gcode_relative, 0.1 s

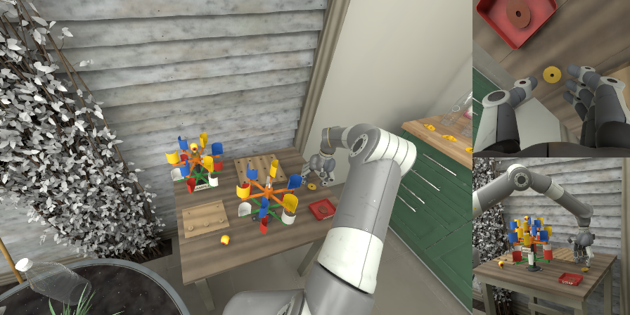R 672 -278 68, 0 0 -100, 41 91 0, 54, tips 0 -39 176, 30 37 178, 0 38 178, -30 37 178. Base. Camera 23 153 842, 74 -3 -68, -4 -100 0

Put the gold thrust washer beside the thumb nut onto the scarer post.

G91 G1 X-0.1 Y0.0 Z-10.6 A0.0 B0.0 C0.0 S54.6
